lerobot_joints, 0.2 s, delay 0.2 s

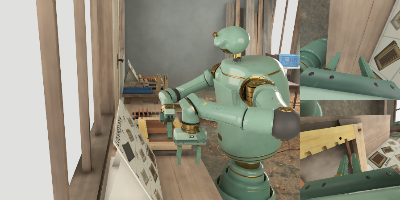R joints 68 24 -69 113 93 -79 100, 425 59 50, -1 64 -77, -1 77 64, 13. L joints 93 81 -83 127 122 -108 -10, 399 362 84, 0 0 -100, 100 1 0, 56. Torso joints 230. Base. Camera 598 1220 553, -6 -96 -27, -100 6 2
{"right_j1.pos": 67.9, "right_j2.pos": 24.2, "right_j3.pos": -69.2, "right_j4.pos": 112.9, "right_j5.pos": 92.8, "right_j6.pos": -78.9, "right_j7.pos": 99.6, "right_grip.pos": 12, "left_j1.pos": 93.1, "left_j2.pos": 81.3, "left_j3.pos": -82.5, "left_j4.pos": 126.5, "left_j5.pos": 122.2, "left_j6.pos": -108.2, "left_j7.pos": -9.7, "left_grip.pos": 51, "t1.pos": 229.6, "forward.pos": 0.0, "left.pos": 0.0, "turn_left.pos": 0.0}

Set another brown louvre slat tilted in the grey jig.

{"right_j1.pos": 73.6, "right_j2.pos": 36.1, "right_j3.pos": -66.5, "right_j4.pos": 114.0, "right_j5.pos": 112.5, "right_j6.pos": -88.3, "right_j7.pos": 78.3, "right_grip.pos": 14, "left_j1.pos": 93.1, "left_j2.pos": 81.3, "left_j3.pos": -82.5, "left_j4.pos": 126.5, "left_j5.pos": 122.2, "left_j6.pos": -108.2, "left_j7.pos": -9.8, "left_grip.pos": 51, "t1.pos": 229.3, "forward.pos": 0.0, "left.pos": -0.1, "turn_left.pos": 0.0}
